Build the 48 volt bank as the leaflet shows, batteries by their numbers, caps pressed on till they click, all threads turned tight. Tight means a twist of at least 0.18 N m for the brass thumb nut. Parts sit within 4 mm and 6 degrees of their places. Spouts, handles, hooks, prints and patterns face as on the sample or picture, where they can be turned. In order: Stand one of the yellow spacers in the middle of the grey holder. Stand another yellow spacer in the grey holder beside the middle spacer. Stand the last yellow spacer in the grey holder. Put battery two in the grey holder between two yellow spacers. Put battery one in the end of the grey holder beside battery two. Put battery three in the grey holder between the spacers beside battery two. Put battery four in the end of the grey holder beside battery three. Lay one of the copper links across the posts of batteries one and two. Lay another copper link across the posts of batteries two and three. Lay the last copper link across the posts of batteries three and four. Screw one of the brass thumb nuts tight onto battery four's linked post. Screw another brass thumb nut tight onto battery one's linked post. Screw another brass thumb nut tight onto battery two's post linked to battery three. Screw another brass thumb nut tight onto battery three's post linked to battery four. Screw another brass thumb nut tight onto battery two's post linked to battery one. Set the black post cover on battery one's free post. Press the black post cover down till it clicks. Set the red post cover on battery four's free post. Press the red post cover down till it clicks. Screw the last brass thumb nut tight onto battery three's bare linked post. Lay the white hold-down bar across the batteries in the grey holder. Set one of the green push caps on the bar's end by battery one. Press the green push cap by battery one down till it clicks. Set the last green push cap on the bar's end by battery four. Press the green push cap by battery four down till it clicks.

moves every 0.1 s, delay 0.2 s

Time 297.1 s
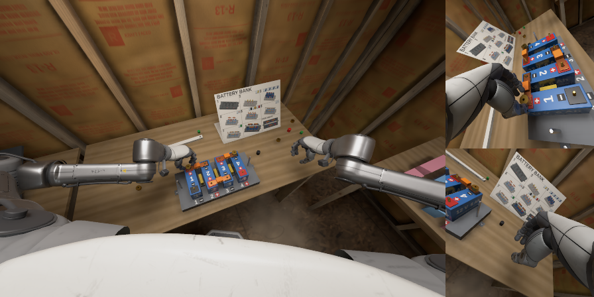C555 R582639335500600500464500593028t515529634i526573635m507573635r489543571e649565248 L455652332500600498441499420028t515471634i525427635m507428635r489457571e359586279 E505555

L500499499502444501500
L500500499501446501500e557561498
L501505498501457501500
L501510498500471502500t500498500i500501500m500501500
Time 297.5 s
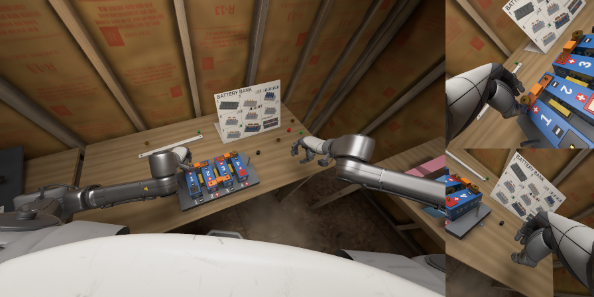C555 R582639335500600500464500593028t515529634i526573635m507573635r489543571e649565248 L454652332501600500506499400028t515471634i525427635m507428635r489457571e371607273 E505555

L500510498500485502500t501495500i500504500m500505500
L499505499
Lt500500499i500504500m500505500
Lt500501500i500504500
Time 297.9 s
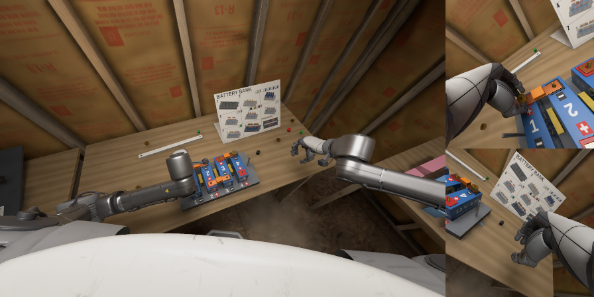C555 R581639335500600500464500593028t515529634i526573635m507573635r489543571e649565248 L454655332500600500542500409022t515469635i525430635m507431635r489457571e386621272 E505555

Lt501491498i500503499m500504498
L499500499500502500500t504468489i498512496m499513494r500499498
L499500499500519500500t507451475i497521491m498522488r500500497e476481503
L499499500500539500500t508447468i497524489m498525486r500500497
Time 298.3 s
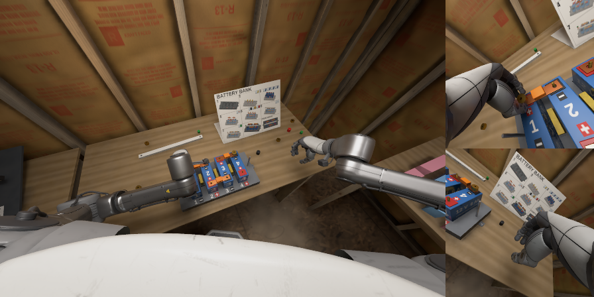C555 R581639335500600500464500593028t515529634i526573635m507573635r489543571e649565248 L455655332500600500541500409018t516468634i525434635m507433635r489457571e386621272 E505555

L498499500500550499500t508449469i497525488m501526485r500500497e445445506
L498499500500553499500t507451471m504518490r500500497
L499499500500554499500t505457477i491520491m500518491r500500497
L500499500500554498500t504464482i500522492m500514493r500499497
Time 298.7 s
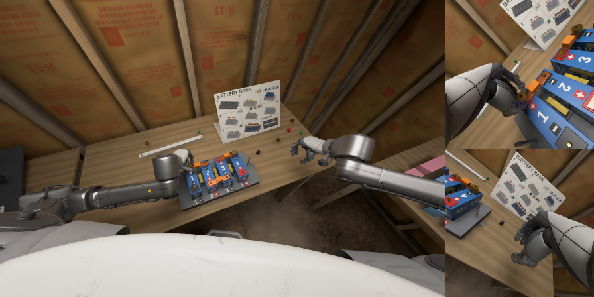C555 R582638335500600500464500593028t515529634i526573635m507573635r489543571e649565249 L455655332499600500479500402014t516464633i523430635m506437634r489456567e367602275 E505555

L500499499499554498500t503467485i504520494m501511495r500499497e478433529
L501500498499553499500t501473488i500519494m503499501r500499497
L503500497499548499500t500478492i498516495m502496503r500499497
L503499496499543499500t499484495i498514496m501493504
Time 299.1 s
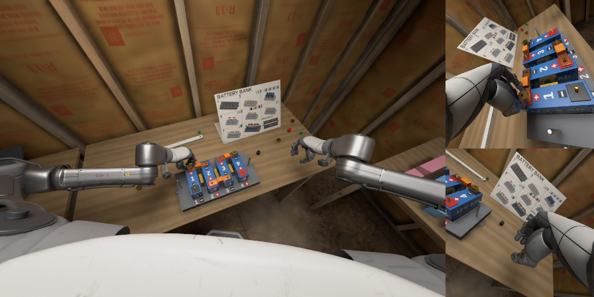C555 R582639335500600500464500593028t515529634i526573635m507573635r489543571e650565248 L455655333499600501417499445009t517462633i526429636m505444631r489455563e358576286 E505555

L503499495499539499500t498488496i499512497m501491504r500499498e522445551
L503499494499536500500t498490497i498511497m501490505r500499499e532447553
L501500495499532501500t497492497i498510497m501491504e534459546
L500500495499532501500t498489496i497516495m501494503e525485529
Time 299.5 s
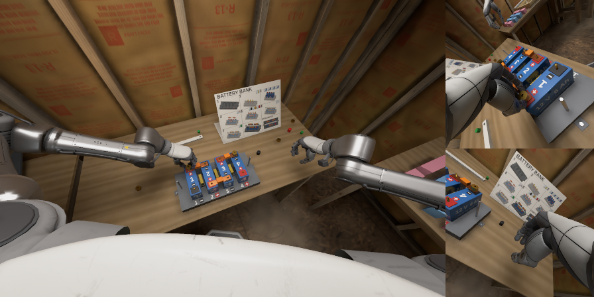C555 R582638334500600499464500593028t515529634i526573635m507573635r489543571e649565247 L455655332501600501400501499012t516463633i527429636m506441632r489454560e365552304 E505555

L500500495499539501500t498484494i497518494m501500500e517510517
L500500494499547501500t499478491i497521492m501502499
L500500494498552501500t500475490m501502499
L500500495498554501500t500472489i496521492m500503499e537513529
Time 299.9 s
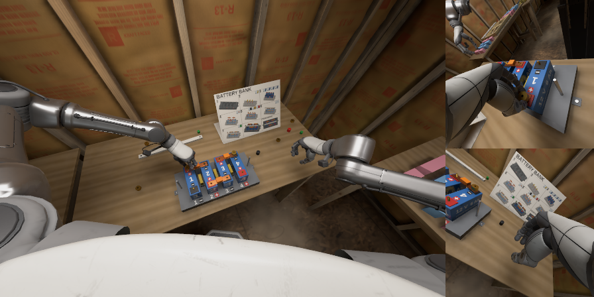C555 R581638335500600500464500593028t515529634i526573635m507573635r489543571e649565248 L454655333501600502414500551012t516464634i526431635m506440633r489454560e373551314 E505555

L500500496499554501500t500471488i495521492e540509529
L499500496500554502500t500472488e541506527
L498500497500553502500t500473489i497519493m501501500e542505525
L497500498500552501500t499478492i498516495
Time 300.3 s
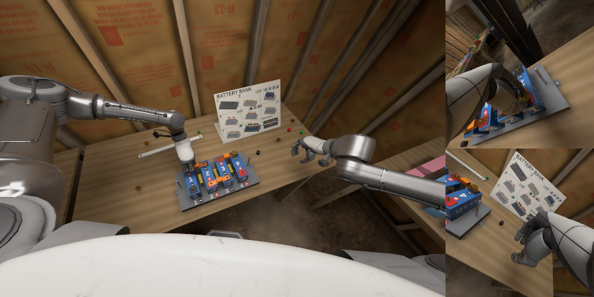C555 R581638334500600500464500593028t515529634i526573635m507573635r489543571e649565247 L455655332501600500464500593012t516464634i525431635m506441633r489454560e383555322 E505555

L497500499500538501500t499491497i499507498m501500500
L496500500500519502500t500501500i499500500m499500500
L496500500500506501500
Lt500501500i499500500m500499500
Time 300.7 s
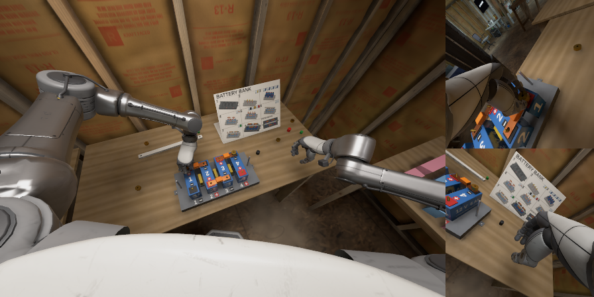C555 R581638335500600500464500593028t515529634i526573635m507573635r489543571e648565248 L454655332501600499526500596013t516464633i525429636m506440633r489454560e397556330 E505555

Lt500501500m501498500
L497500500501500501500t500502500i500498500m501496500
Lt499505500i500495499m500491501r500501502
Lt499505500i501495499m501487502r500501506
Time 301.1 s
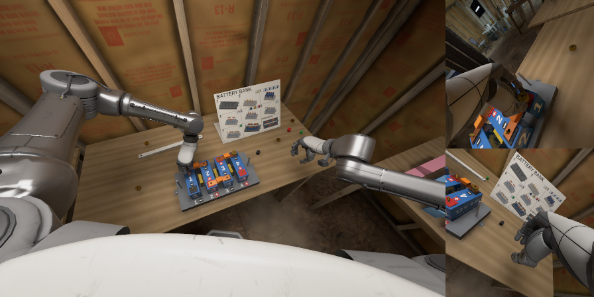C555 R581638335500600500464500593028t515529634i526573635m507573635r489543571e649565248 L455655332501600499528501596016t516466634i525428636m506440633r489454560e398556330 E505555

Li501497500m501487502r500503507
L498496499500496500500i501501500m501493501r500502507
L499490498500489500500i500503500m500499500r500501505
L500488499500476500500i500503500m500502500e486492494
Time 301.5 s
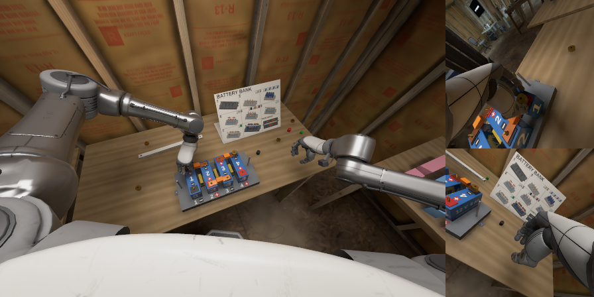C555 R581638335500600500464500593028t515529634i526573635m507573635r489543571e649565248 L454654332500600500526500597031t515471634i526424635m507425635r489457567e398556330 E505555

L500492499500461500500i500502500r500500502e474493487
L499497499500450500500e466495481
L498500499500445499500m500501500
L498500499500444499500
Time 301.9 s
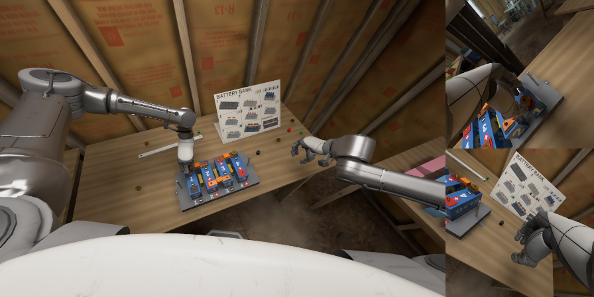C555 R581639335499600500464500593028t515529634i526573635m507573635r489543571e649565248 L454651332499600500477500597029t515471634i526427635m507427635r489457571e388553325 E505555

L498500499500444499500e462492471
L499499499501448499500
L500499499501454499500
L500500499501459499500
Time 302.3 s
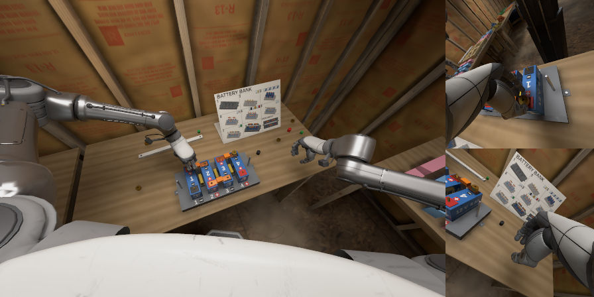C555 R582638335500600500464500593028t515529634i526573635m507573635r489543571e649565248 L455652332499600500420500560028t515472634i526427635m507427635r489457571e377551317 E505555

L500500499500463499500
L501499497500465499500e475521469
L501499497501466499500
L500500497501463499500
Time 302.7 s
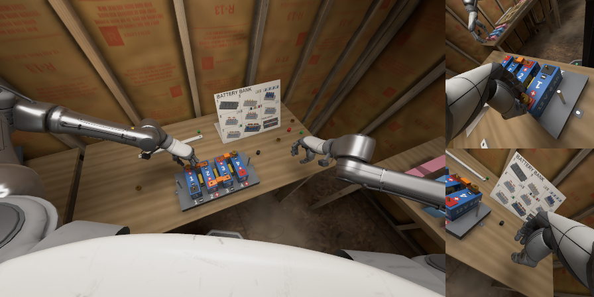C555 R581638335500600500464500593028t515529634i526573635m507573635r489543571e649565248 L454652332499600499400499501028t515472634i526427635m507427635r489457571e364551305 E505555

L500500498502457499500
L500500499502452499500
L500499500502447499500
L500499500502445500500
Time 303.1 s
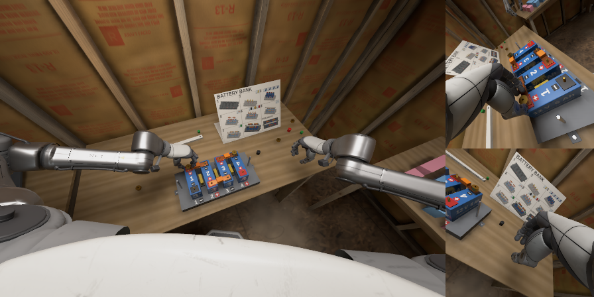C555 R582638335500600500464500593028t515529634i526573635m507573635r489543571e649565248 L455652332499600499412499452028t515472634i526427635m507427635r489457571e358567291 E505555

L500500500502444500500
L500500500502444501500
L500499499501444501500e551566493
L500500499501447501500
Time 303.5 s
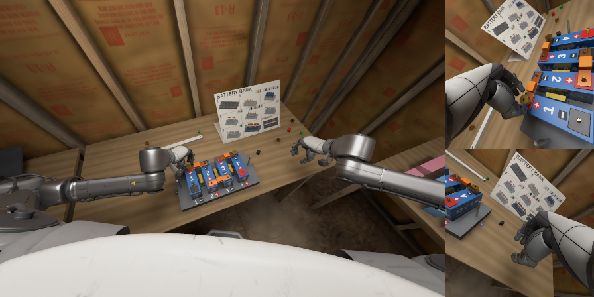C555 R582638335500600500464500593028t515529634i526573635m507573635r489543571e649565249 L455652332501600499480499402028t515472634i526427635m507427635r489457571e367602274 E505555

L501506499501460501500
L501511498500474502500i500502500m500501500
L499509498500487502500t500497500i500505500m500504500
hold
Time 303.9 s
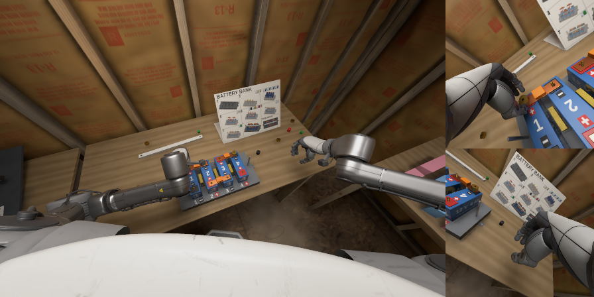C555 R581639335500600500464500593028t515529634i526573635m507573635r489543571e649565248 L454654332501600500538499407028t515472634i526427635m507428635r489457571e385620272 E505555

Li500505500m500504500
Lt500497500i500504500m500504500
Lt501490498i499505499m500504499
L500500499500505500500t503469488i497515494m499513493r500499497e493494503
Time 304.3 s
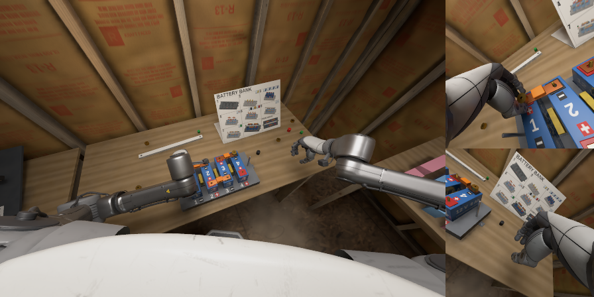C555 R581638335500600500464500593028t515529634i526573635m507573635r489543571e649565248 L454655332500600500542500409021t515469634i526433636m507433635r489457571e387621272 E505555

L500500499500523499500t506453475i496524489m499521488r500500497e471476504
L499500500500542499500t507451471i496527487m499523487r500500497
L498499499500551499500t507451471i495528487m498523488r500500497e446445505
L499499499500553499500t507451471i495529487m497524488r500500497
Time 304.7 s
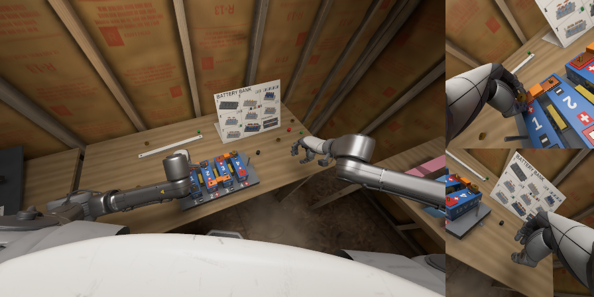C555 R581639335500600500464500593028t515529634i526573635m507573635r489543571e648565248 L454655332499600500521500402015t516465633i527434635m509435633r489456568e381618273 E505555

L500499499500553499500t507453473i496529487m499522489r500500497
L500499498500554499500t505457477i496525490m500518491r500499497e470435521
L500500498499554499500t504463483i497521492m500515493r500499497
L500500498499552499500t502470488i496516494m499512495r500499497
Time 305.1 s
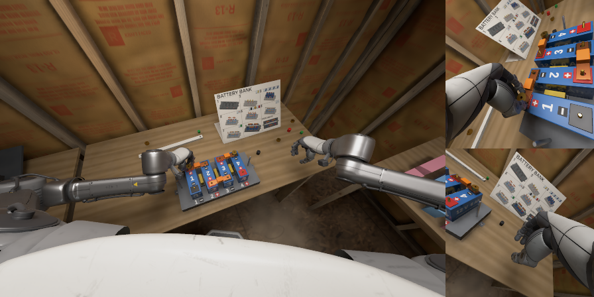C555 R582638335500600500464500593028t515529634i526573635m507573635r489543571e649565248 L455655332499600500440500420014t516466633i527434635m507436634r489456564e360588279 E505555

L500500498499547499500t501478492i498513495m500507496r500499497
L499500498499542499500t500483495i499511497m500505498e514443549
L499500498499538499500t500486496i499509497m500503499r500499499
L499500497499535500500t500482494i498514495m501504498e533447553
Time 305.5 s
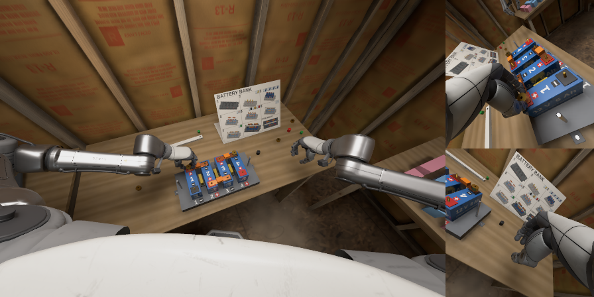C555 R582639335500600500464500593028t515529634i526573635m507573635r489543571e649565248 L455655332500600501403500476015t516466633i526432636m506437634r489455561e360563295 E505555

L498501498499532502500t501476491i497517494m501506497r500499500e533462544
L499501497499533502500t502471488i497521492m500509496e523492526
L499501496499541502500t503465484i496525490m500512494
L499501496498549502500t503464482i496526489m500513493
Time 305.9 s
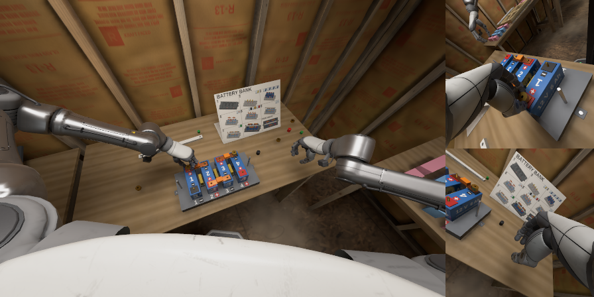C555 R581638335500600500464500593028t515529634i526573635m507573635r489543571e648565248 L454655333501600502403500523014t516465633i526431636m506438634r489454560e369548311 E505555

L499501496498554502500t503465484i495525490m500512494
L499501497499555502500t502468486i495522491m499511495
L499501497499554502500t501472488i496518493m499509496e540510528
L498501498500553502500t501475490i497517494m500507497
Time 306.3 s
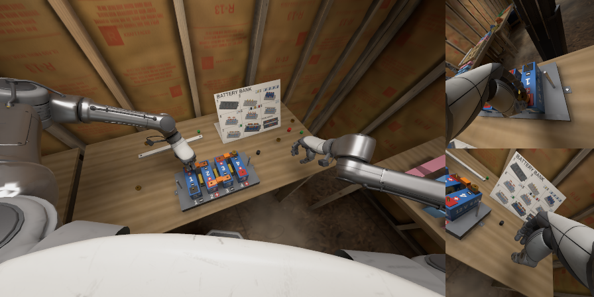C555 R581638335500600500464500593028t515529634i526573635m507573635r489543571e649565248 L455655332502600500435501576014t516465633i526432636m507437634r489453560e377553317 E505555

L498501499500554502500t500477492i498515495m500506498e542503525
L498501499500551502500t500484494i498512496m500504498
L498500500500534501500t500494499i500504499m500502500
L497500500500516501500t500501500i500500499m500500499
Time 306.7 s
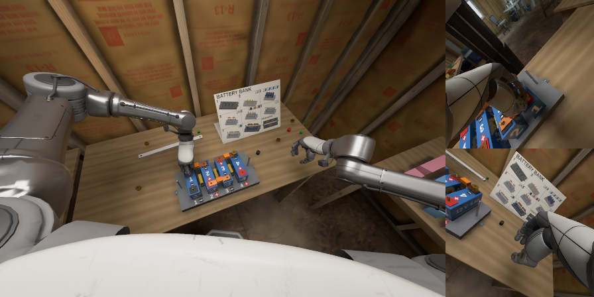C555 R581639335500600500464500593028t515529634i526573635m507573635r489543571e649565248 L455655332501600500505500600015t516465633i526432636m506437634r489453560e392556327 E505555

L497501500i500499500
Lm500499500
Lt500500499i500499500m500499500
Lt500502500i500497500m500497500
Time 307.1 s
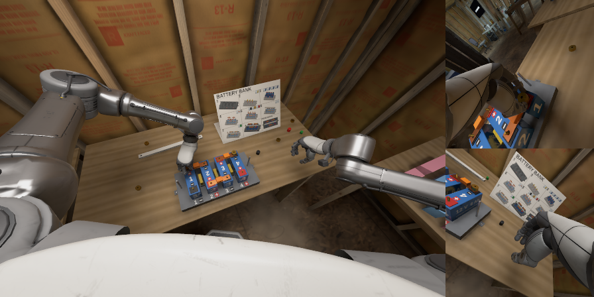C555 R581638335500600500464500593028t515529634i526573635m507573635r489543571e649565248 L454655332500600499528501596019t516467634i527430636m506435634r489453560e398556331 E505555

Lt499504500i500496500m500494500r500501503
Li499497500m501493501r500501506
L499498499501499500500i499499500
L499492499501492500500i499501500m501498501r500501506
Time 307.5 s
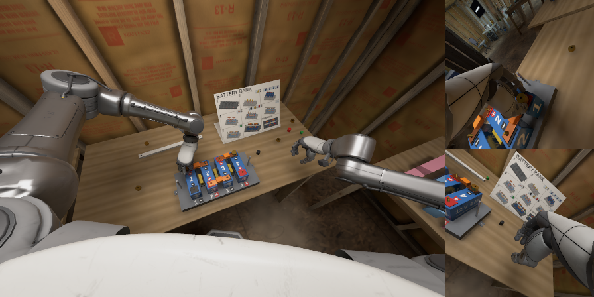C555 R581638335500600500464500593028t515529634i526573635m507573635r489543571e649565248 L454655332500600499528501596027t515471634i526427636m506429634r489454563e399556330 E505555

L499487499500482500500r500502505
L499490499500466500500t500500501r500502504e477493489
L499496498500453500500e469496483
L499499499500447499500r500500501e464498478
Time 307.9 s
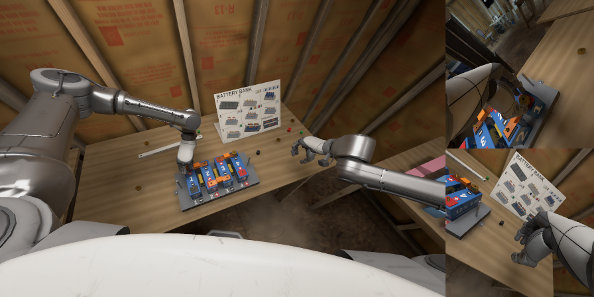C555 R581638335500600500464500593028t515529634i526573635m507573635r489543571e649565248 L454652332499600500502500600029t515472634i525428636m507427635r489456570e393554328 E505555

L498500499500445499500
L498500499500445499500e462494472
L499499499501446499500
L499499500501451499500
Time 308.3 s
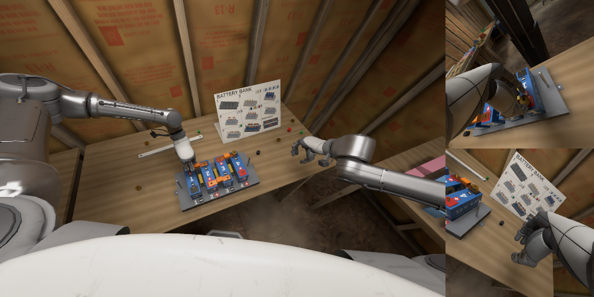C555 R582638335500600500464500593028t515529634i526573635m507573635r489543571e649565248 L455652332499600499431500573028t515472635i525428636m507427635r489456571e378552318 E505555

L499500499501457499500e478488480
L499500499501460499500
L502499498501463499500e477516472
L502499496500466498500e471539459
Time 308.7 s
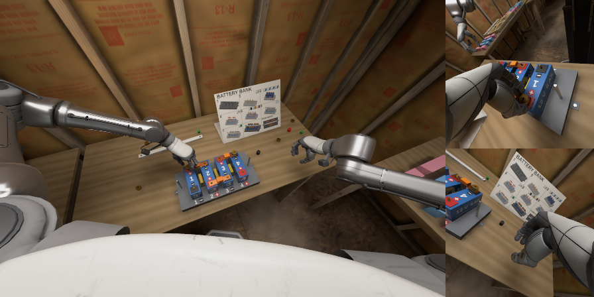C555 R582638335500600500464500593028t515529634i526573635m507573635r489543571e649565248 L454652332499600500403499523028t515472635i525428636m507427635r489456571e370548311 E505555

L500500497501465498500e473552452
L499500498502460499500
L500500499502453500500
L500500499502448500500
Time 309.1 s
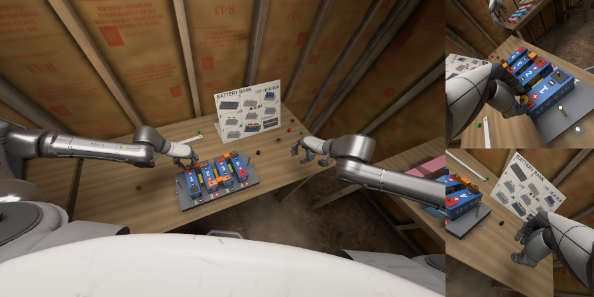C555 R582638335500600500464500593028t515529634i526573635m507573635r489543571e649565248 L455652332499600499406499465028t515472635i525428636m507427635r489456571e358566291 E505555

L500499500502445500500
L500499500502444500500
L500499500502444500500e537567483
L500500500502445501500
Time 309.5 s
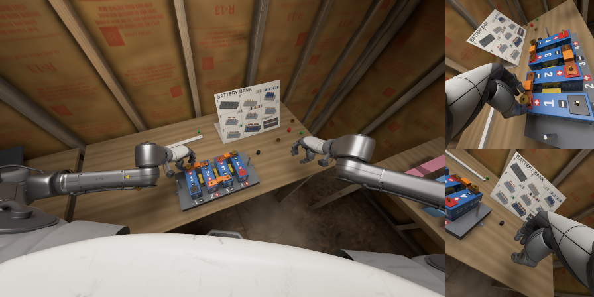C555 R582638335500600500464500593028t515529634i526573635m507573635r489543571e649565248 L455652332500600499456499410028t515472635i525428636m507427635r489456571e362594276 E505555

L500500500501446501500
L501504498500456501500e552549499
L501510498500469502500t500498500i500503500m500501500e539532500
L500509499501483502500t501494500i500506500m500505500e523517500
